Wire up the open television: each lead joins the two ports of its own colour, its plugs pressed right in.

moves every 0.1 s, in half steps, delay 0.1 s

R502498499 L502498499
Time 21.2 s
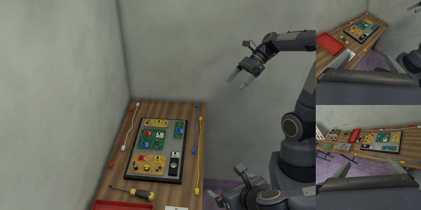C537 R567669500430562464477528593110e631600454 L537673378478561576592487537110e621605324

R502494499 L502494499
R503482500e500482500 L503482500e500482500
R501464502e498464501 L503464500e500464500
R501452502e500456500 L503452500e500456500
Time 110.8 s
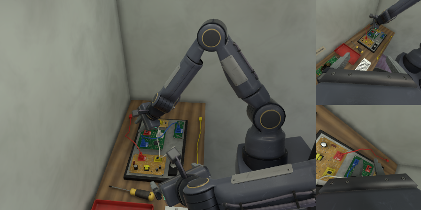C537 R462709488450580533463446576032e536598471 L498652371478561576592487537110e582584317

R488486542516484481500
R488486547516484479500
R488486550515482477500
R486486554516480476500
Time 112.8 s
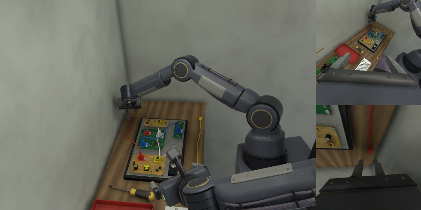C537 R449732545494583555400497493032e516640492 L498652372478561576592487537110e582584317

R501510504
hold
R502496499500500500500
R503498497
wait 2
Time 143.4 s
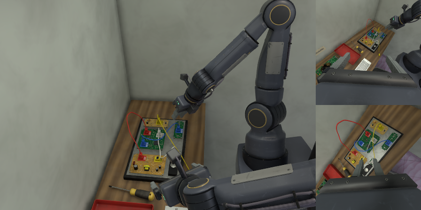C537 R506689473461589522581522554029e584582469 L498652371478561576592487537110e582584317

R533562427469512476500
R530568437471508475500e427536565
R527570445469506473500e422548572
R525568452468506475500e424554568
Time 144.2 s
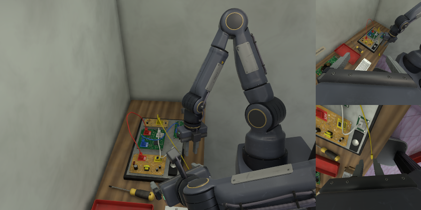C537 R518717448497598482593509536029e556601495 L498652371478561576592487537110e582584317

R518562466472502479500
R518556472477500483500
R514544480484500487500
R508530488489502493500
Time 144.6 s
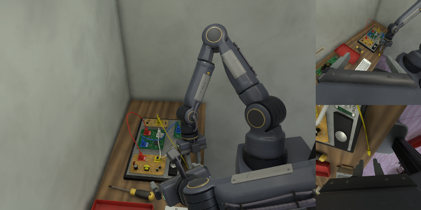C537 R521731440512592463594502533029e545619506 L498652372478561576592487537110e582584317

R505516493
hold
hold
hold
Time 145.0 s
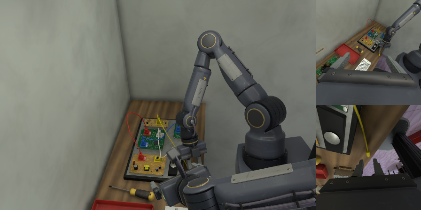C537 R522735439514590458595500532029e543625508 L498652371478561576592487537110e582584317

hold
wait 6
R500514500502500499500
R500528500
R502540499
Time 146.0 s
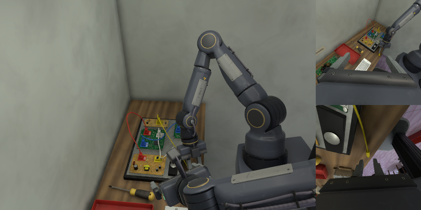C537 R522736439514590459595500532029e542626508 L498652371478561576592487537110e582584317

R501542502501502502500
R501534502
R502520499
R502510499
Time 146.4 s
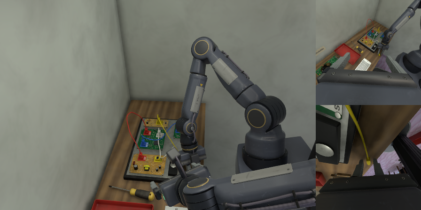C537 R522744439514590459595500532029e536631508 L498652372478561576592487537110e582584317

hold
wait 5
R502498499500500500471
hold
hold
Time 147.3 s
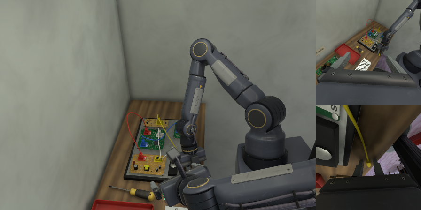C537 R522746439514590459595500531029e535632508 L498652371478561576592487537110e582584317

hold
hold
hold
hold
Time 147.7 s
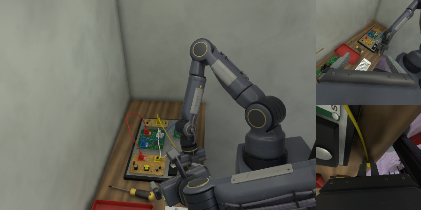C537 R522746439514590459595500531011e535632508 L498652371478561576592487537110e582584317

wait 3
R503488500504502505500
R502476499506504508500
R502458499512506514500
R502444499517508517500
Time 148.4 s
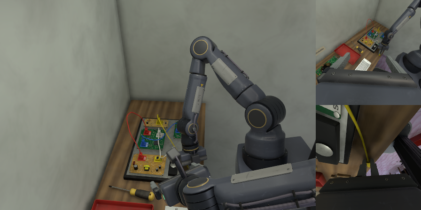C537 R522743439511591461595502530011e536628505 L498652372478561576592487537110e582584317

R500430497523510520500e517380406
R500424497525512520500e534380395
R497416497527514522500e557388401
R494414500528516521500e577412427
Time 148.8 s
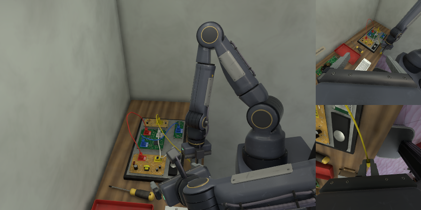C537 R522730439496597475596511524011e540604487 L498652371478561576592487537110e582584317

R485418507530516517500
R473424515533514514500
R458440525535514510500
R445456534535514507500
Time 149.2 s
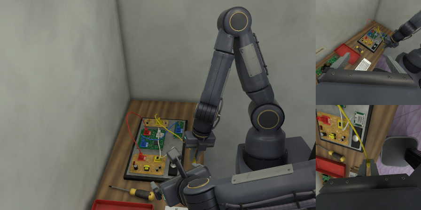C537 R519713440481598498597519517011e555590476 L498652371478561576592487537110e582584317

R440480541535514504500
R440496544537514503500
R441508542537514500500
R446514538536514499500
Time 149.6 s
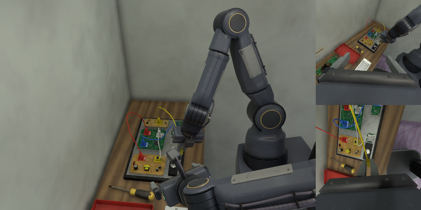C537 R506707448479594526598518512011e549591472 L498653371478561576592487537110e582584317

R450516534536514496500
R455516533537514494500
R458518531536514493500
R461518528534514494500
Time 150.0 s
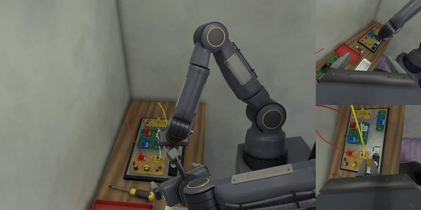C537 R495710456487585551599512506011e532599464 L498652371478561576592487537110e582584317

R465518527533514493500
R468520527535516491500
R475526524535516491500
R480532520535514491500
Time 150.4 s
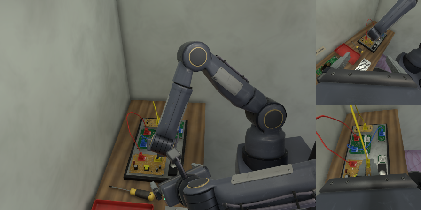C537 R487715462498570572600506497011e518610455 L498652371478561576592487537110e582584317

R487534516532514491500
R493534511528512492500
R500528506519508494500
R501520504511506498500
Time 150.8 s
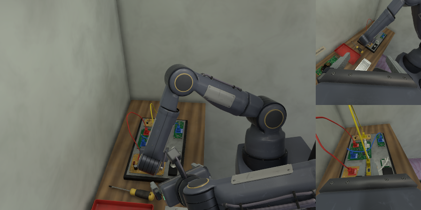C537 R484722465511551585599501487011e507626445 L498653371478561576592487537110e582584317

R501510502
R503502500503500500500
hold
hold
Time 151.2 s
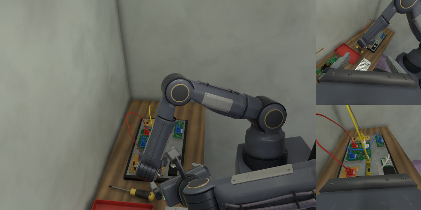C537 R484725466513546588599501485011e505631442 L498652371478561576592487537110e582584317

R501500502
hold
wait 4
R500504500
R499512498499502498500
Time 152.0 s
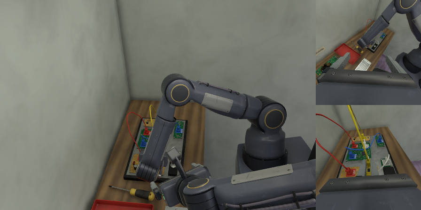C537 R484725466513546588599500485011e505631442 L498652371478561576592487537110e582584317

R499520498
R499526498
R499526498
R500524500
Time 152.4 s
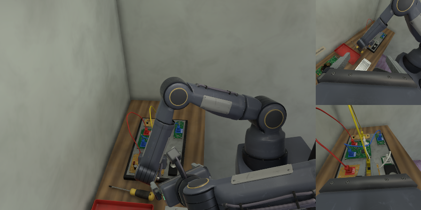C537 R483729465514546588599500484011e504634441 L498652371478561576592487537110e582584317

R501518502
R503516500
R500512500e495514504
R501512502
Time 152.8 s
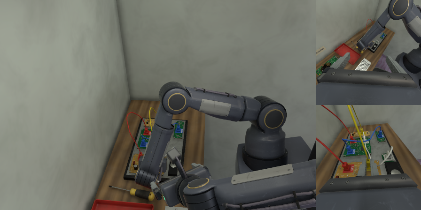C537 R483733465515545588599500484011e502638440 L498652371478561576592487537110e582584317

hold
hold
hold
R501514502
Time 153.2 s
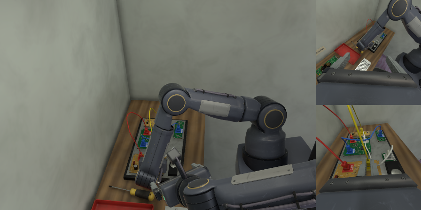C537 R483734465515545588599500484011e502639441 L498653371478561576592487537110e582584317

R501520504
R501520504
hold
hold
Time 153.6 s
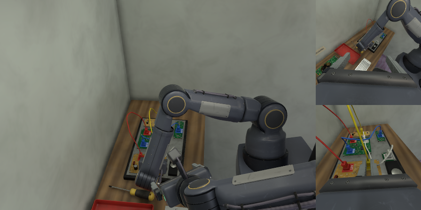C537 R483734465515544589599500484011e502640440 L498652371478561576592487537110e582584317

hold
R501508502
R500500500494500500518
R502498499
hold
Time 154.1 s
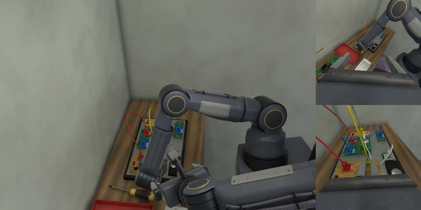C537 R483734465515544588599499484011e502640440 L498653371478561576592487537110e582585317

hold
hold
hold
hold
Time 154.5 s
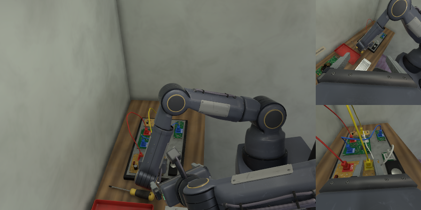C537 R483734465515545588599499484029e502639441 L498652371478561576592487537110e582584317

hold
R501490492498500501500
R500480482494500502500
R502464469484502503500
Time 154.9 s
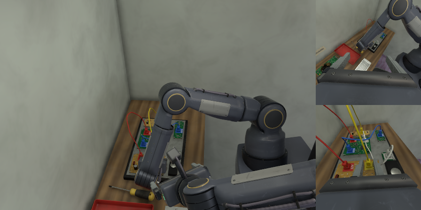C537 R483733464515547587599500484029e502639441 L498652371478561576592487537110e582584317

R507448462477504504500
R518434463471504506500
R529426472468504506500
R542420493468506506500
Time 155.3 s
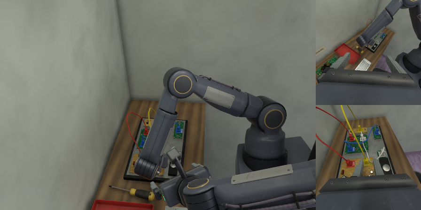C537 R485721456514562577598500482029e507626445 L498652371478561576592487537110e582584317

R553420515471504506500
R558430540478502508500
R559436560487502509500
R557442575494502508500
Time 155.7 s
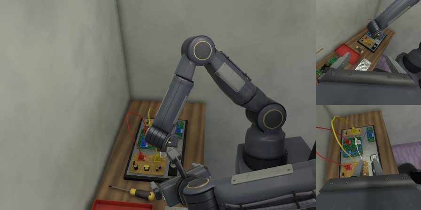C537 R495706461512576564598502480029e523605459 L498652371478561576592487537110e582584317

R549448582499500508500
R532458583505500509500
R517468578509498508500
R503482558510498505500
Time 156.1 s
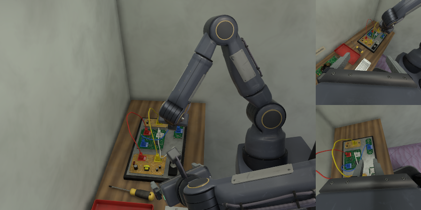C537 R504696478506576564598509480029e542594469 L498652371478561576592487537110e582584317

R494490539508500503500e507500515
R494496518504500502500
R500498506
hold
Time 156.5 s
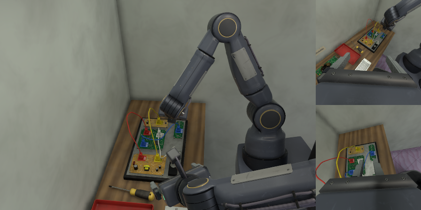C537 R503694485504574568597512481029e545593472 L498652371478561576592487537110e582584317

hold
hold
hold
hold
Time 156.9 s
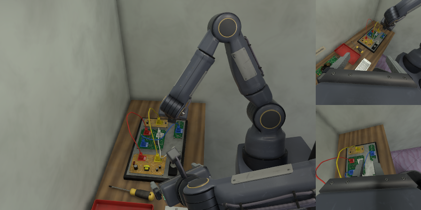C537 R503694485504573568597512481029e545593472 L498652371478561576592487537110e582584317

hold
hold
hold
hold
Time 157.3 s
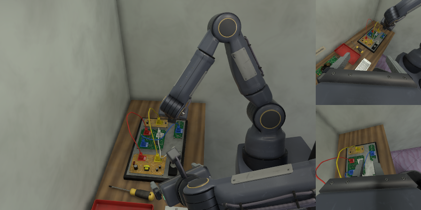C537 R503694485504573568597512481029e545593472 L498652371478561576592487537110e582584317

done
